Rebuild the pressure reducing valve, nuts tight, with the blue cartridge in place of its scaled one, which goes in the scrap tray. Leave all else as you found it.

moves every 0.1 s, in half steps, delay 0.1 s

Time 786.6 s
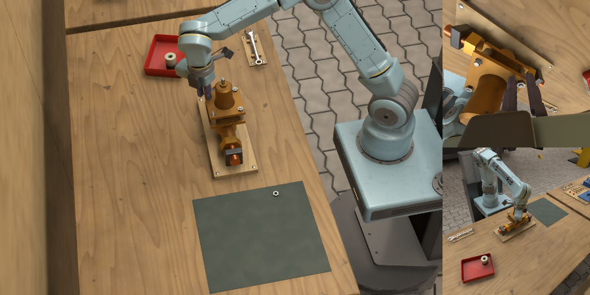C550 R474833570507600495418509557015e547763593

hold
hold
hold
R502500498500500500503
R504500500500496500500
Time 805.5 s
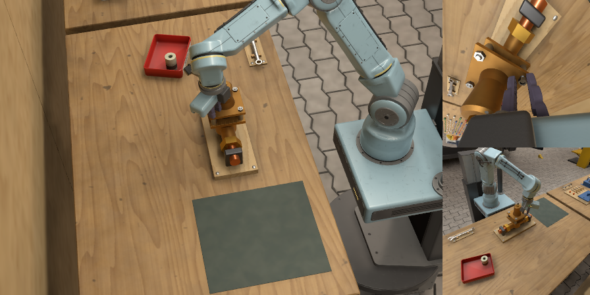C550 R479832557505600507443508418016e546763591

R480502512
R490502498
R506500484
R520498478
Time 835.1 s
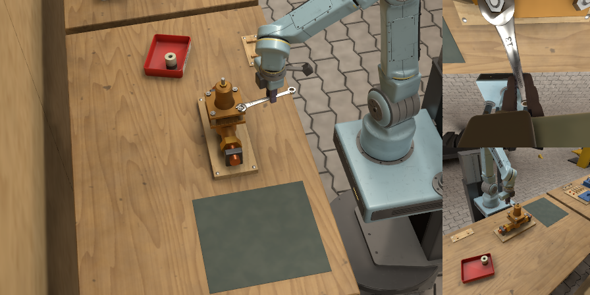C550 R517834566499600500463500593012e589746575

R506500460500552502500
R504498450500562500500
R498498450500562500500
R492500450500562500500e474502532
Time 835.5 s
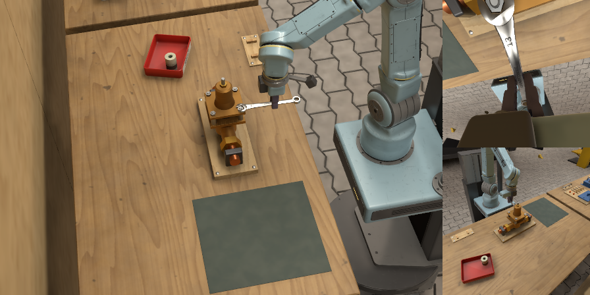C550 R518834559498600501493499600012e590746572

R486500452498562502500e464506538
R480500454498562502500e458508532
R476500454498562500500
R470500456498564500500
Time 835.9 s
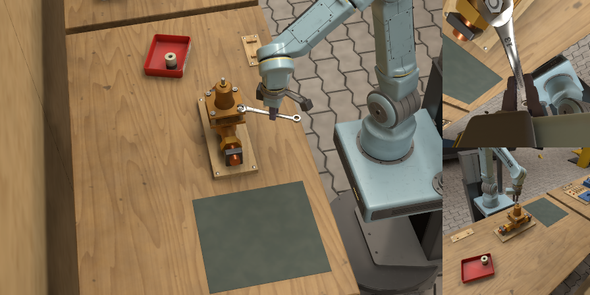C550 R516834548498600502544499590012e580747580

R464500460500562502500
R460500464500564502500
R456500468498564502500
R452500474498564502500
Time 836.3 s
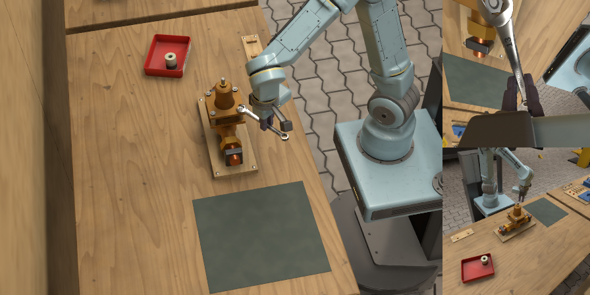C550 R509834540499600503579499561012e569750580

R448500478498564502500e448518498
R444500484498566502500e450520498
R444500488498562504500e456518494
R460500494500542504500
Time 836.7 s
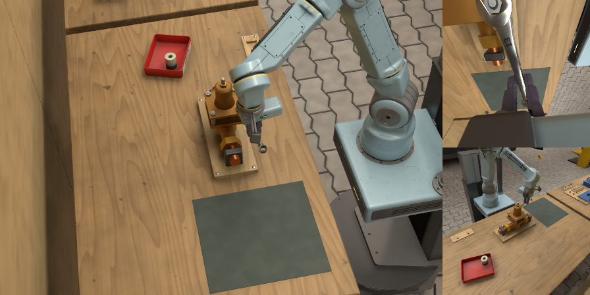C550 R500834536501600502598499519012e559754579

hold
hold
R488498498
R486498498498508504500
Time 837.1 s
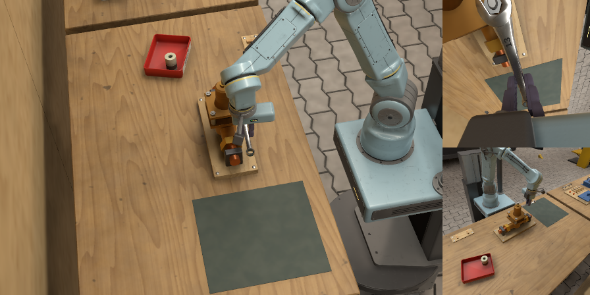C550 R497834535501600503600499508012e558755579

R474498500498522504500
R462498500500538502500
R454500504500546502500
R454500506500548504500
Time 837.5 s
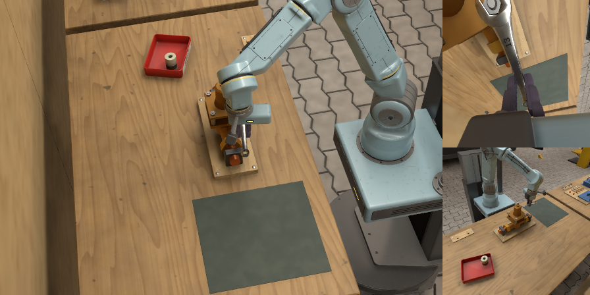C550 R494834536502600503600498491013e555756578

R454498510500548506500
R454498514500546506500
R464498512500532504500
hold
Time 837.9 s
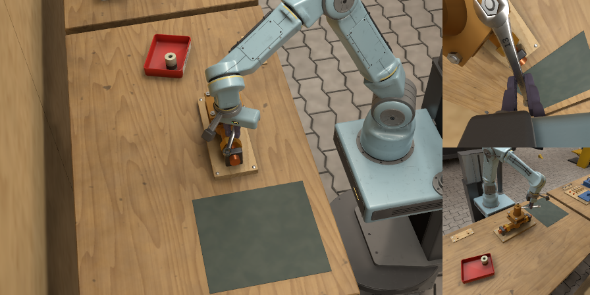C550 R487834537503600502592498462013e551758577

hold
hold
R494498500500490506500e504500508
R502498494500476506500
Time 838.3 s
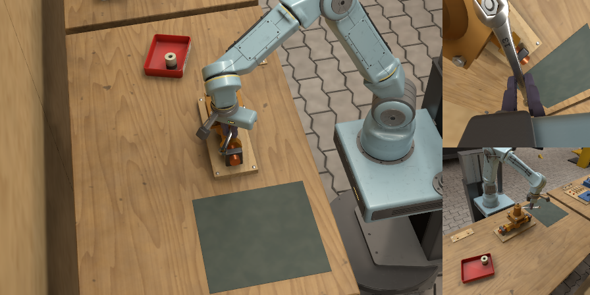C550 R487834537503600502592498461013e551758578

R504498484500484502500
R504498474500492500500
R500498472
R498496476
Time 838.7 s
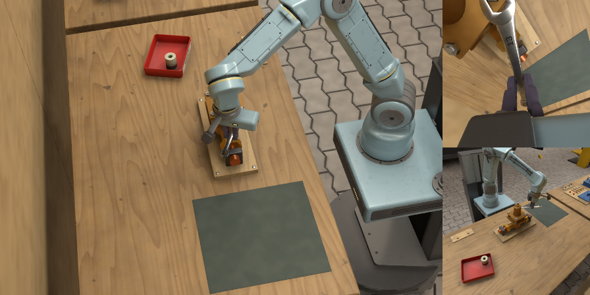C550 R488834534501600502595500470012e551758577

R500496486
hold
hold
R500500500
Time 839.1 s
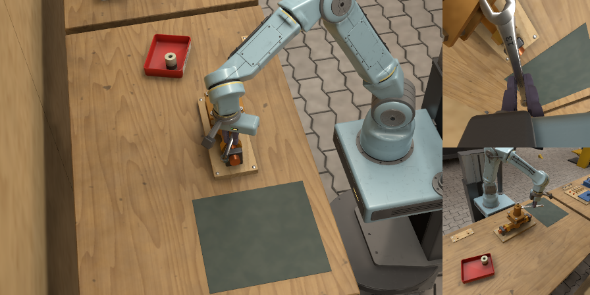C550 R488833530501600502596500471012e551758575

R500496500
R500476500500498500500
R504450502500490500500
R514422506500462500500
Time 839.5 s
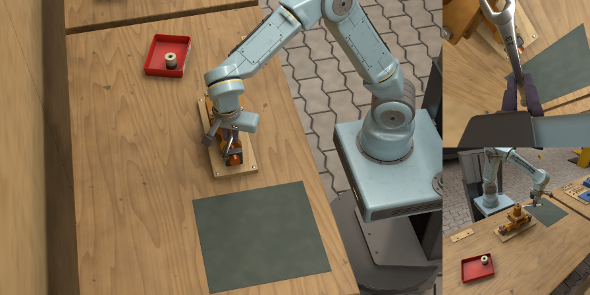C550 R488828531500600502597500474012e553757575

R524410510500436500500
R530428512500420500500e540480514
R532456512500414498500e536484518
R532490512500414498500e532488516
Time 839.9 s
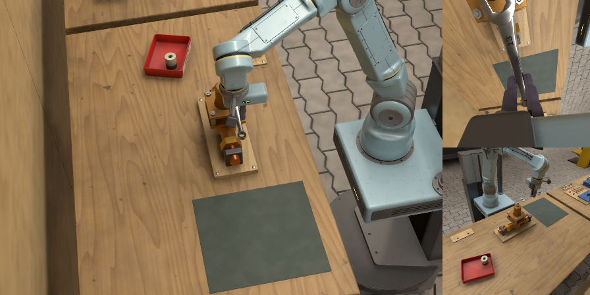C550 R493813533499600502598500522012e560754577

R532530510500416500500e524492516
R524566510500434500500
R514586506500462500500
R506576502500484500500
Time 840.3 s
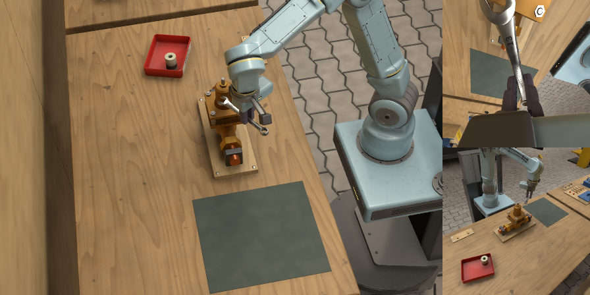C550 R499825535498600501571500571012e564752581

R502548500
R502524500
R500512500500500500500
R500506500
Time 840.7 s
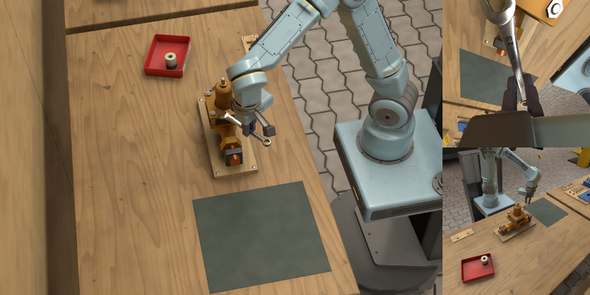C550 R500832535498600501569500572012e561754581

R500502500
R500502500
hold
hold
